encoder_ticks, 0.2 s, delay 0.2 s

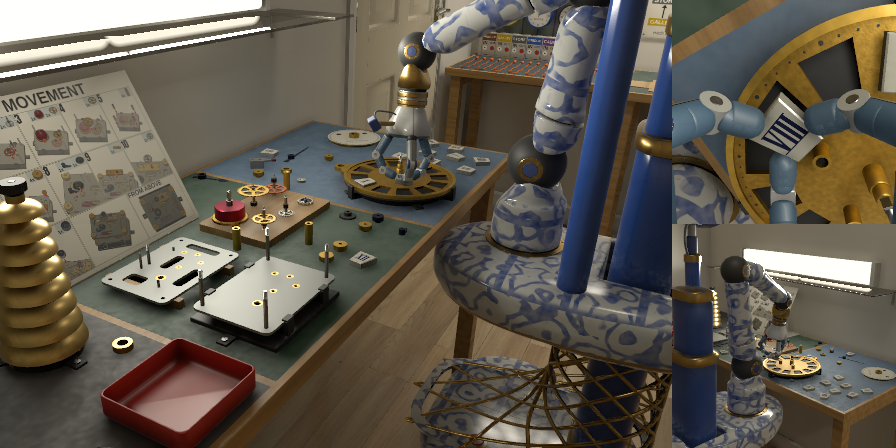R joints 1 -14 14 135 15 59 62, 294 108 831, -2 16 -99, 54 -83 -15, 29, tips 0 -22 131, 20 10 132, -20 11 132. Torso joints 320. Base. Camera -149 1212 1269, 43 -80 -41, -88 -48 2
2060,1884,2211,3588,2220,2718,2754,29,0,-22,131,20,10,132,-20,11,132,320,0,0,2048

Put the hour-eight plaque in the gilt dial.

2057,1885,2207,3592,2226,2716,2739,14,0,-21,131,11,10,128,-10,8,127,320,0,0,2048
